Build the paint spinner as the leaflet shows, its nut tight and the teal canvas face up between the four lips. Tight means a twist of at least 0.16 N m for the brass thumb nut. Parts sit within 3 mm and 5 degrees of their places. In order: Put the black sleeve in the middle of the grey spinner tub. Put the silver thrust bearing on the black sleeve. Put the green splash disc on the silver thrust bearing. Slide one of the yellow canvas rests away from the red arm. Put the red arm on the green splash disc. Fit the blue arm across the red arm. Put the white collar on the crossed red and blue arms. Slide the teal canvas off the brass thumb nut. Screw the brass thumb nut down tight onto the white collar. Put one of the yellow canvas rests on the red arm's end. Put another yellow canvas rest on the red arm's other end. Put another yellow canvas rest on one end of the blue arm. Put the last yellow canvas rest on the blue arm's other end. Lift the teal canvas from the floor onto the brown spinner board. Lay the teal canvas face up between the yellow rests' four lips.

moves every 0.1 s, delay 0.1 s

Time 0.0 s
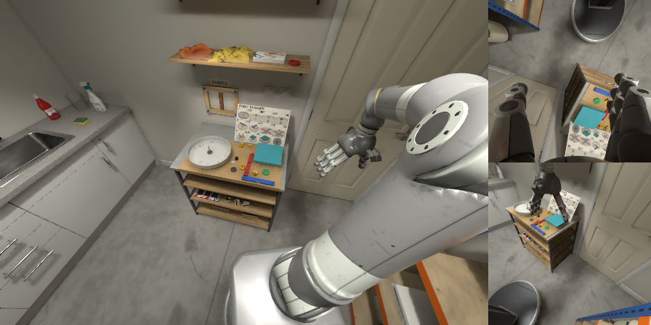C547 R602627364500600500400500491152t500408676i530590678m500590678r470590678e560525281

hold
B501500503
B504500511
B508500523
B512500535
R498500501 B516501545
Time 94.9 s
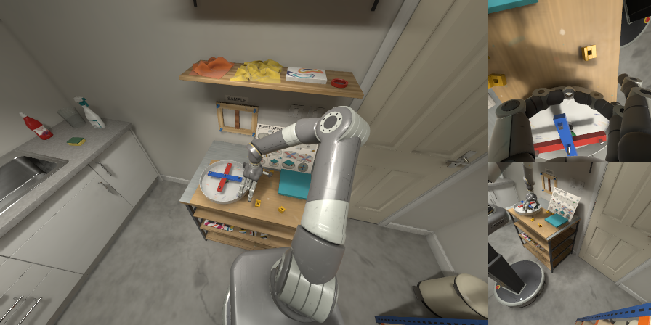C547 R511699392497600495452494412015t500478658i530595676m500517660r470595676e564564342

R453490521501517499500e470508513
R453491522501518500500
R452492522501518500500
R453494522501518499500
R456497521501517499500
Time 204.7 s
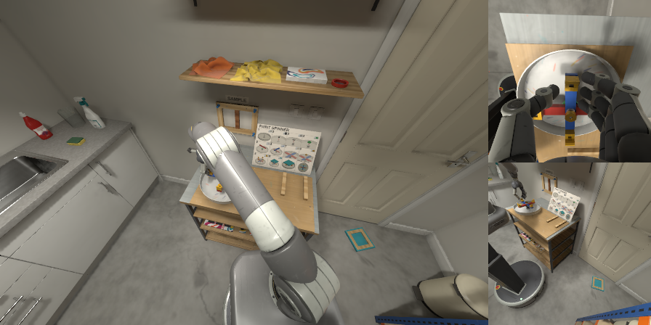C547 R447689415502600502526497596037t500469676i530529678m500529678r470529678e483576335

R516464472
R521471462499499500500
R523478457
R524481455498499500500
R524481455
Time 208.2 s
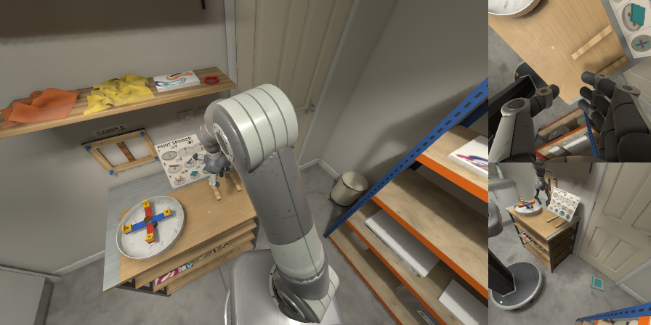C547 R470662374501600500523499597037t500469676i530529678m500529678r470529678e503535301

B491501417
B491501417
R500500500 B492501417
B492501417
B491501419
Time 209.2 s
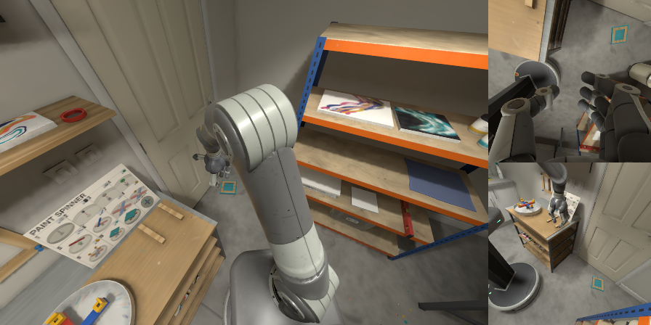C547 R470663374501600500524500597037t500469676i530529678m500529678r470529678e503535301

B493501434
B494501437
B494501441
B494501445
B495501450
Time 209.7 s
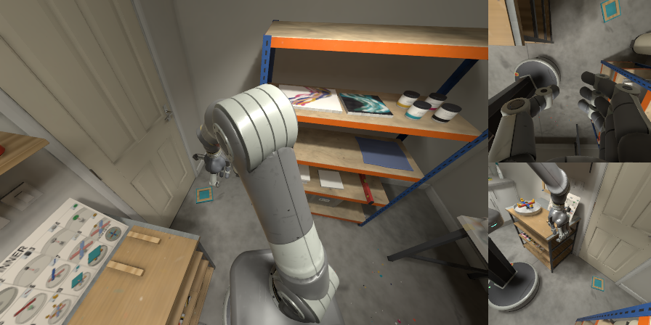C547 R470662374501600500524500597037t500469676i530529678m500529678r470529678e503535302

B496501456
R499500500 B496501460
B496501465
B497501471
R500500499 B498501477
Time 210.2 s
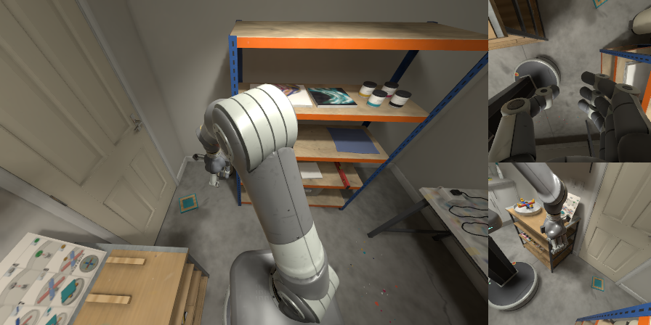C547 R469662374501600500523500597037t500469676i530529678m500529678r470529678e503535302

B499501482
R499500499 B499501488
B499501494
B504501498
B516501500
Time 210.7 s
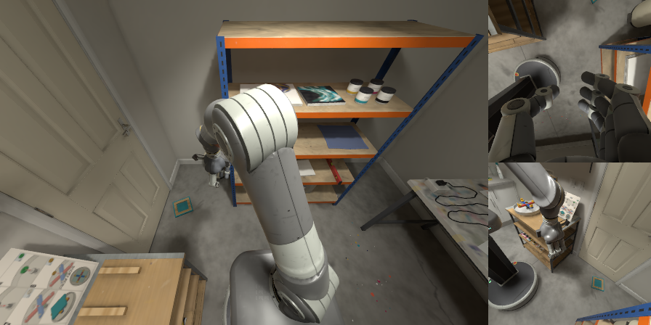C547 R469662374501600500523500597037t500469676i530529678m500529678r470529678e504535302

B530500498
B543500493
B552500493
B556499494
B556499493
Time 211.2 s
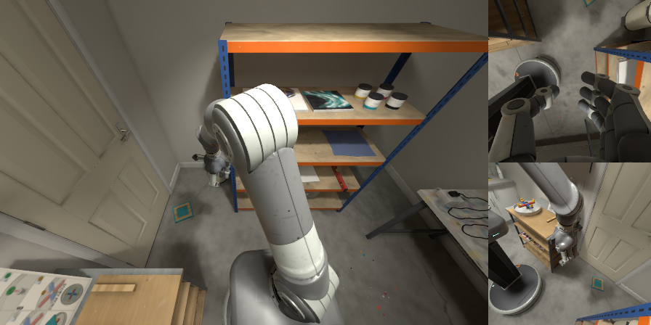C547 R469662373501600501523499597037t500469676i530529678m500529678r470529678e504535299

B552499496
B543499497
R500499499 B531499497
B517499498
B507499502
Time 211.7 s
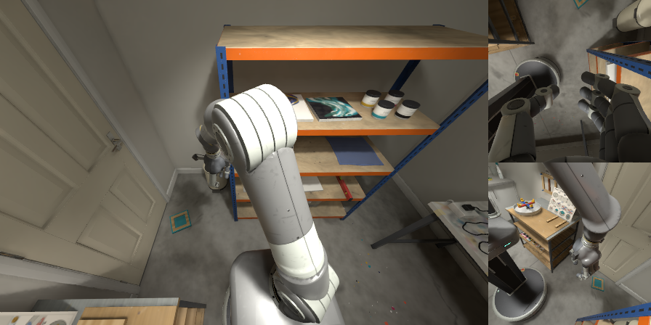C547 R469663373501600500524500597037t500469676i530529678m500529678r470529678e504535300

B509499515
B519500532
R498501502500499500500 B530500547
R498502502 B539501556
B544502564
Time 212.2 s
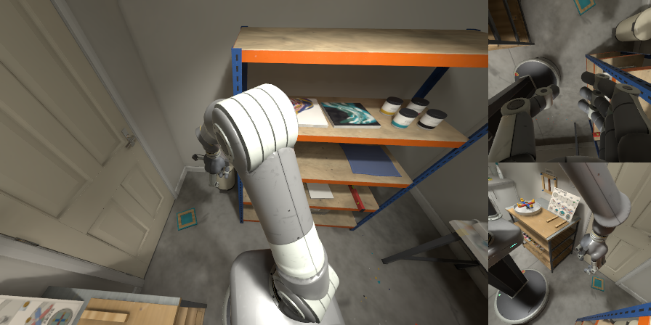C547 R469662373500600501523499597037t500469676i530529678m500529678r470529678e505535300

B547502569
B547502569
B545502567
B540502561
B534501550
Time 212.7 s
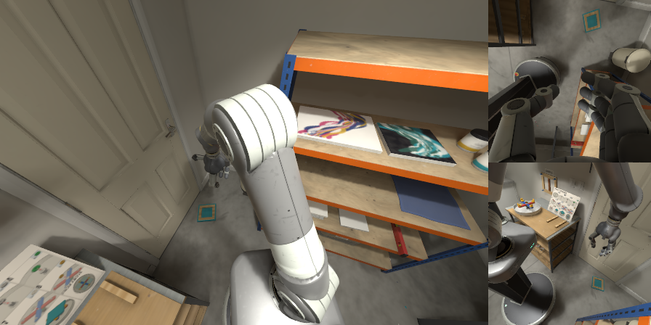C547 R469663373500600500523500597037t500469676i530529678m500529678r470529678e505535300

B525501537
B515500523
R501499499 B507500508
R502499499 B511500500
B524500499
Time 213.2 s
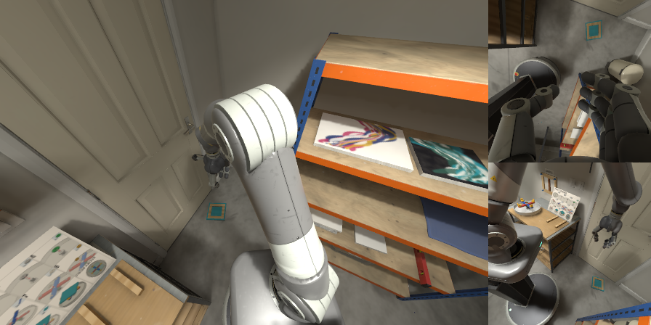C547 R469662374501600500523499597037t500469676i530529678m500529678r470529678e504535302

B539500499
B549500500
B555500500
B556500501
B552500501
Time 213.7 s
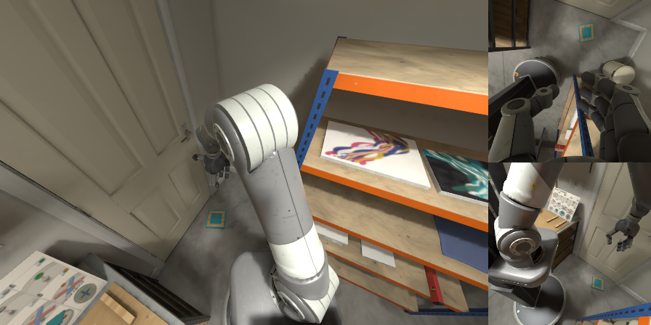C547 R469662374500600501523499597037t500469676i530529678m500529678r470529678e505535299

B543500500
B530500500
B515500500
hold
hold
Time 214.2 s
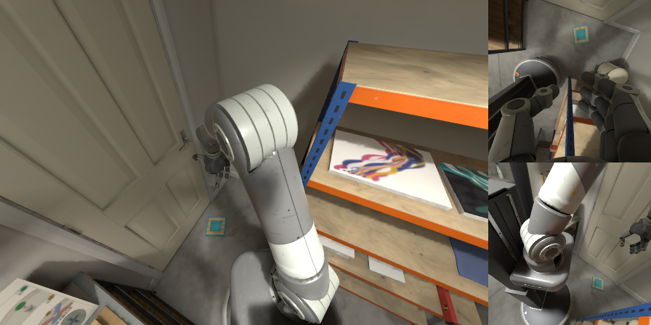C547 R469663373500600500523500597037t500469676i530529678m500529678r470529678e504535301

hold
hold
hold
hold
hold
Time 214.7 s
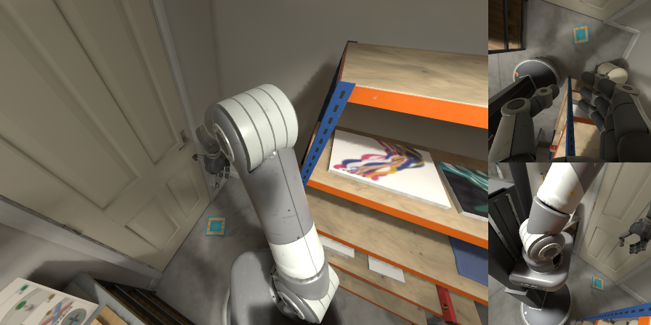C547 R469662374500600500523500597037t500469676i530529678m500529678r470529678e504535302

R500501500
R500503500e500503500
R500506500e500507500
R500510500e500510500
R500513500e500513500
